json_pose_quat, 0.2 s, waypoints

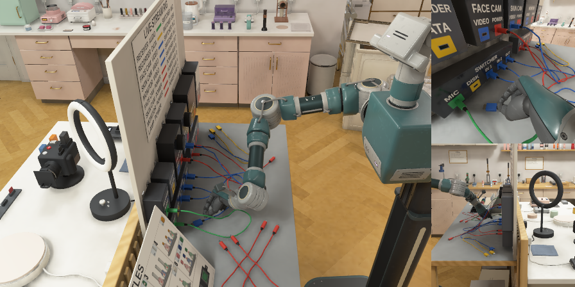R 612 -3 42, 59 10 -80, 17 -99 0, 0, tips 15 42 123, 17 53 124, 7 45 63, -10 43 56, -22 41 51. Base. Camera 576 896 972, 0 -81 -58, -100 3 -3
{"arm": {"position": [0.612, -0.003, 0.042], "rotation": [0.027, -0.945, -0.080, -0.316], "gripper": 0.000, "thumb": [0.015, 0.042, 0.123], "index": [0.017, 0.053, 0.124], "middle": [0.007, 0.045, 0.063], "ring": [-0.010, 0.043, 0.056], "little": [-0.022, 0.041, 0.051]}, "base": [0.000, 0.000, 0.000]}

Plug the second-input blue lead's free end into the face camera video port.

{"arm": {"position": [0.612, -0.003, 0.043], "rotation": [0.027, -0.945, -0.080, -0.315], "thumb": [0.015, 0.042, 0.124], "index": [0.017, 0.052, 0.126], "middle": [0.006, 0.044, 0.075], "ring": [-0.010, 0.040, 0.066], "little": [-0.021, 0.039, 0.060]}}
